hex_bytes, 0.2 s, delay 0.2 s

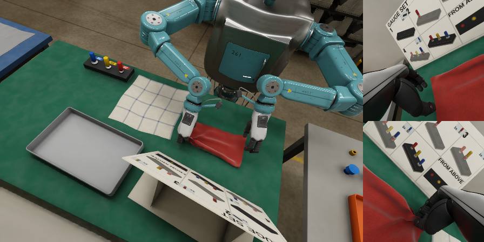R 76 662 345, 0 100 0, -43 0 -90, 1, tips 15 31 124, 21 45 124, 5 49 124. L 307 613 320, 0 100 0, 3 0 100, 41, tips 15 -19 125, 21 -74 125, 4 -75 125. Base. Camera 686, 8 84 54, 100 -9 0

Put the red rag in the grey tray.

800800800800800800FFF8008008008008008008008008007698D77F980A7F067D934800800800800800800800800800800800800
